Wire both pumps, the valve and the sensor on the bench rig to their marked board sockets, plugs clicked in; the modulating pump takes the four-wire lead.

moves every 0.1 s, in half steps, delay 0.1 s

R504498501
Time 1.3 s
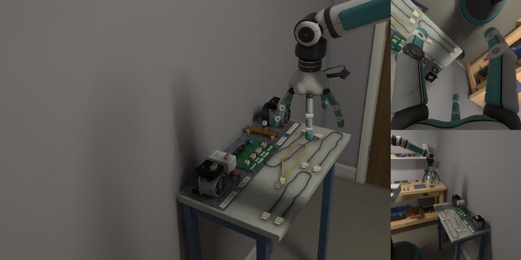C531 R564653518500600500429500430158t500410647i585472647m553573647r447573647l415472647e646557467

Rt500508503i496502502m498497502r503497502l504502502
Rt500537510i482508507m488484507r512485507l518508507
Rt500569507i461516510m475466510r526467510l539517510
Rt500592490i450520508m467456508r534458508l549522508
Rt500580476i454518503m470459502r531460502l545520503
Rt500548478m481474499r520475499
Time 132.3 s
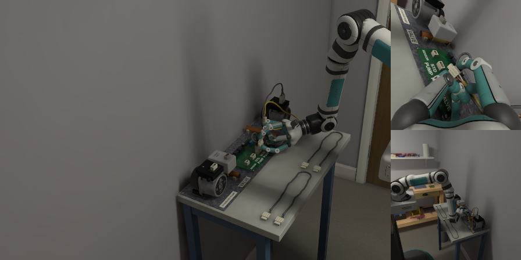C531 R545729610403518485490525596039t500528600i519494647m516522608r484522608l478493647e619619596

R502500501524506498500
R502500501532510495500
R502500501532510495500
R502500501523508497500
R502500501510504499500
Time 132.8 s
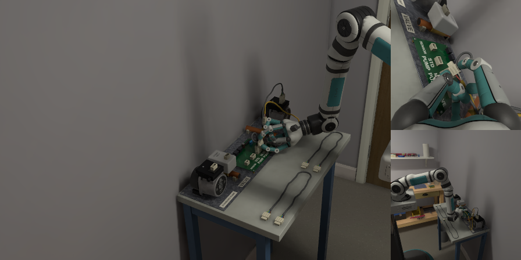C531 R545730610403523495496504600039t500528600i519494647m516522608r484522608l481493646e618616594

hold
hold
hold
R498498499
hold
R500498500
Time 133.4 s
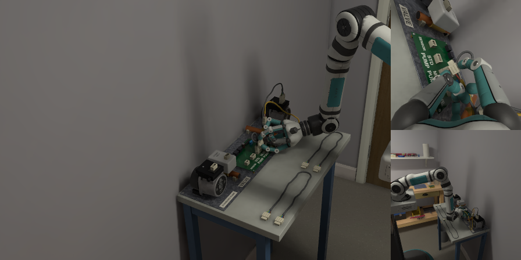C531 R545730611403524498498500600039t500528600i519494647m516522608r484522608l481493646e617615593

hold
hold
R501498498
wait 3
R501498498
hold
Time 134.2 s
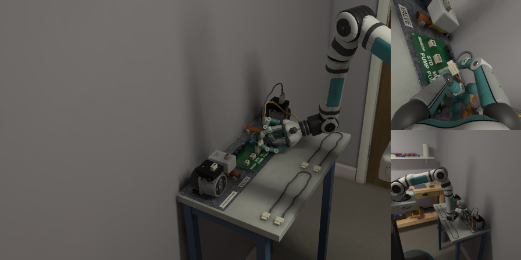C531 R545730611403524498498500600039t500528600i519494647m516522608r484522608l481493646e617615593

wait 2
Ri491503498l507503499
Ri487504493l513505493
Ri487504493l513504493
Ri487504492l513504492
Ri487502492l513502492
Ri486501492l514501492
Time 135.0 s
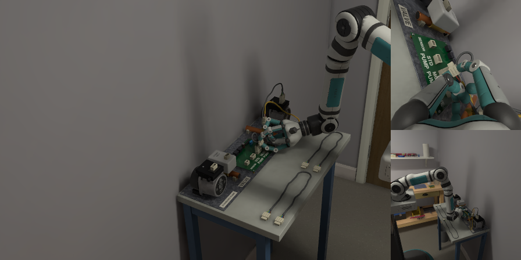C531 R545730611403524498498500600039t500528600i513498644m516522608r484522608l486497644e617615593

Rl514500492
hold
hold
R504490477
R508482457501498498500
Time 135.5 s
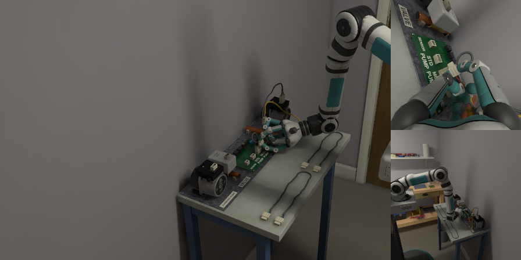C531 R545730610403524498498500600039t500528600i513498644m516522608r484522608l486497644e617615593

R512478454499492490500
R514478462495486481500
R518480469494482474500
R519480474498482471500
R517480478501482469500
